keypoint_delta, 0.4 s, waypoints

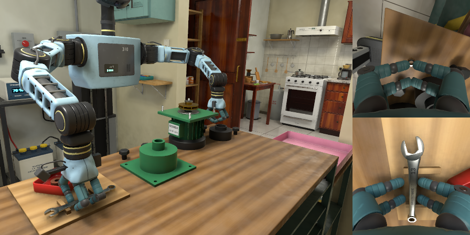R -216 366 526, 0 100 0, -72 0 70, 21, tips 19 -19 109, 19 19 109, -19 18 109, -19 -18 109. L 206 342 1200, 0 100 -1, 88 -1 -48, 3, tips 18 10 108, 19 -10 108, -19 -6 108, -19 6 108. Base. Camera 1253, 1 25 97, 100 -3 0

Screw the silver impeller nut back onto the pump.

R500501500497499502503499496t500500500i500500500m500500499r500500500 L432391393498500512501500492t500498499i500504498m500504497r500496498 B500500500
